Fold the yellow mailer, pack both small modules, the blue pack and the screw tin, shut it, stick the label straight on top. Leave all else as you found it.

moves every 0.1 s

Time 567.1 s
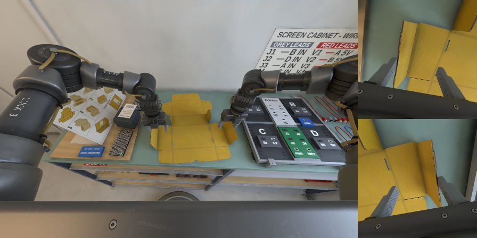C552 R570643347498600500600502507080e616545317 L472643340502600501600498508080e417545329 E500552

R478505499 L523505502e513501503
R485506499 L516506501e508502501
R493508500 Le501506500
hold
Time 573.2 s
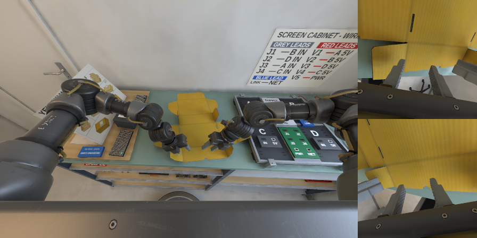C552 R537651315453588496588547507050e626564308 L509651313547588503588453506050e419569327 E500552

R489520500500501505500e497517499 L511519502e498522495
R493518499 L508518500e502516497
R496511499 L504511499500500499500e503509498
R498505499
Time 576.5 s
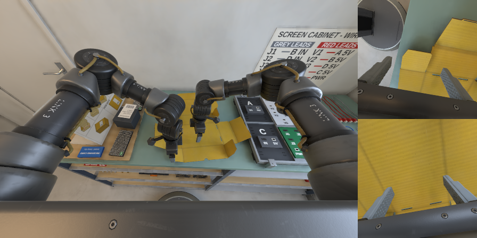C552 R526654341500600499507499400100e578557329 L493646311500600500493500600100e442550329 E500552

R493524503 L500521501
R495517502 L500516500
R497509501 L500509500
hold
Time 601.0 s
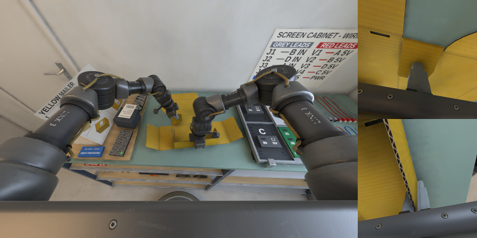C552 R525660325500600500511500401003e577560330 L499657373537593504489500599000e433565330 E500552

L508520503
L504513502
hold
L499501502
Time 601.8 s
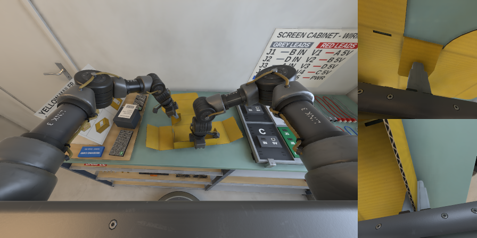C552 R525660325500600501511501401003e577560330 L497652373537593505488500599000e431564330 E500552

L481470500499500500510
L483470500499500502500e483472500
L486471501499500505530
L492478502499500508500
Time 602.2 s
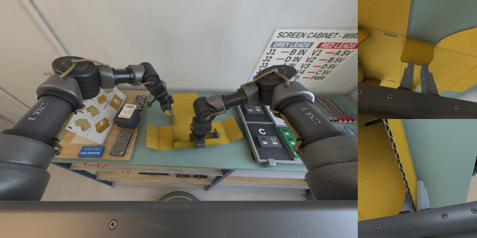C552 R525660325500600501511501401003e577560330 L491640372533594504488500599022e425553330 E500552

L496487502498500511535
L498495502498500512500
L498498503498501513526
L498498503498500513500
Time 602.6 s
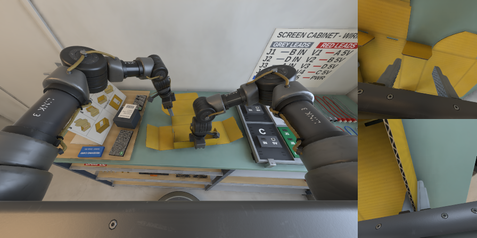C552 R525660325500600501511501401003e577560330 L490637372517598502489500599069e434547330 E500552

L499498502498500513526
L499498502498500513500
L500499503499501512500
L500500503499500508500
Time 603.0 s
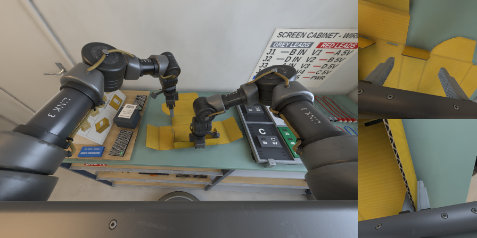C552 R525660325500600501511501401003e577560330 L489636372501600500489500599090e448545330 E500552

hold
hold
hold
hold
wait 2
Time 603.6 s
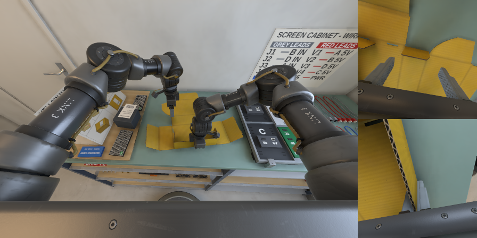C552 R525660325500600501511501401003e577560330 L489636372500600500489500599090e452545329 E500552

L499502503
hold
L500503503
hold
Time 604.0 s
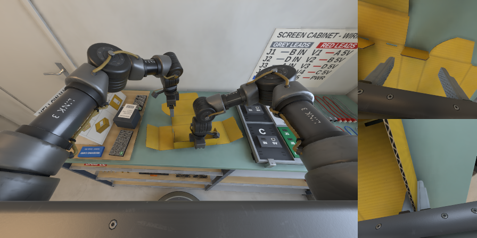C552 R525660325500600501511501401003e577560330 L489636373500600500489500599090e452545329 E500552

L500502502
hold
L499507501
L497527500
L496544499
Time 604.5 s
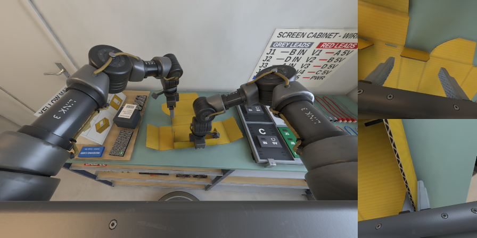C552 R525660325500600501511501401003e577560330 L489639373500600500489500599090e452548329 E500552

L498544499
L500532499
L501517498
L500506497
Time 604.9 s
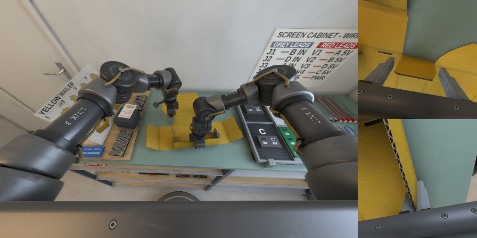C552 R525660325500600500511500401003e577560330 L489653371500600500489500599090e453557329 E500552

L500500497
L500497495
L501492493
L501488490
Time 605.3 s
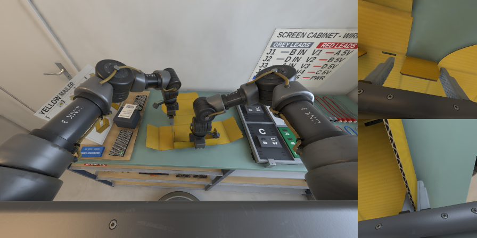C552 R525660325500600501511501401003e577560330 L489652369500600500488500599090e450555329 E500552

L502486484e487482502
L503486479e486483502
L504487474
L504490472
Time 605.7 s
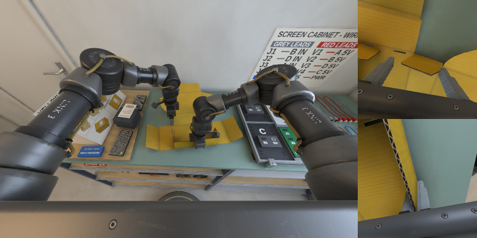C552 R525660324500600500512500401003e577559330 L489644362500600502488498599091e444548330 E500552

L504494470
L503498471
L503502472
L503506473
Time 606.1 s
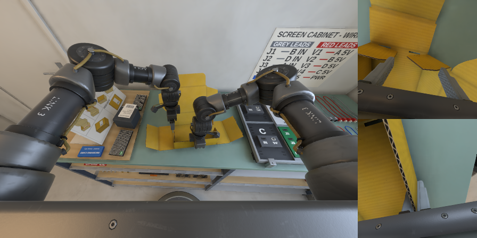C552 R525660325500600500512500401003e577559330 L491640352500600503488497599090e440545330 E500552

L502510475
L502512478
L501513483
L501512489496501499480
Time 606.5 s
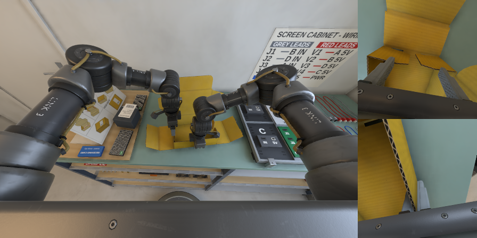C552 R525660325500600501512501401003e577560331 L492641344500600503488497599090e438547331 E500552

L501510495
L501508500497500500470
L502508502497500500500
R500511501 L502507504
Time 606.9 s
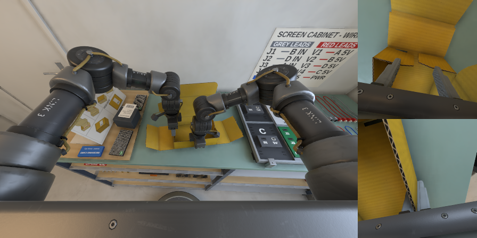C552 R525660325500600499512499401003e577559330 L492642342500600501489499599066e439548331 E500552

hold
L501506502
R500512501
hold
hold
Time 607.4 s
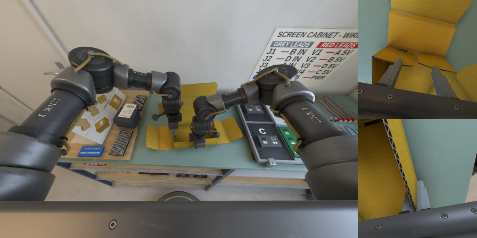C552 R525660325500600500512500401003e577560330 L493642342500600501489499599060e439548331 E500552

L500507503
L500509503
hold
hold
R500506501500500500510 L500510503
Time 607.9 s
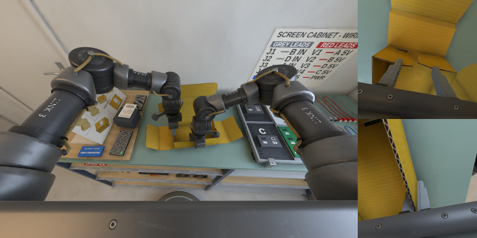C552 R525660325500600500512500401003e577560331 L493643342500600500489500599059e439548331 E500552

R501500501500500500532
R500493502 L500511503
R500482503500501500518 L500510502
R500465502e502469501
